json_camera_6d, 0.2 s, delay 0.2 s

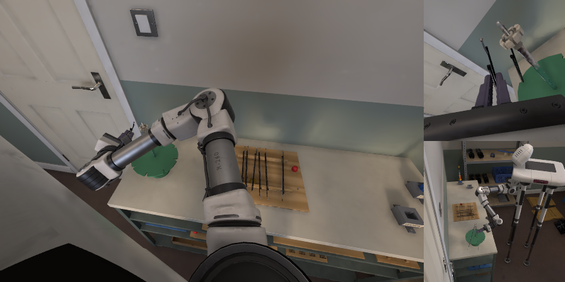R -317 -24 664, 0 -52 85, 83 48 29, 8. Base. Head 30 47. Camera 708, 0 -68 -73
{"arm": {"position": [-0.317, -0.024, 0.664], "rotation": [0.561, -0.705, -0.435, 0.828, 0.478, 0.294], "gripper": 0.008}, "base": [0.000, 0.000, 0.000], "head": [0.525, 0.821]}

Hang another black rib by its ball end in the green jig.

{"arm": {"position": [-0.314, -0.026, 0.667], "rotation": [0.561, -0.705, -0.435, 0.828, 0.478, 0.294], "gripper": 0.000}, "base": [0.000, 0.000, 0.000], "head": [0.525, 0.821]}
